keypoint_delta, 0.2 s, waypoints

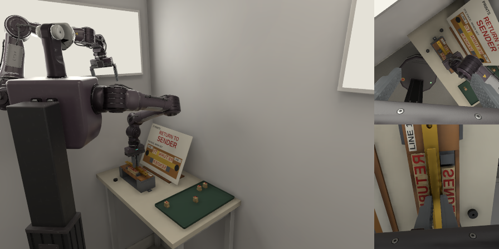R -314 626 1316, 0 100 0, -75 0 -66, 11. L -456 126 1364, 10 99 12, 99 -10 3, 110. Base. Camera 738, 0 28 96, 100 1 0

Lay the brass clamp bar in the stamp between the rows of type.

R500503500492500492509500507 L500500500
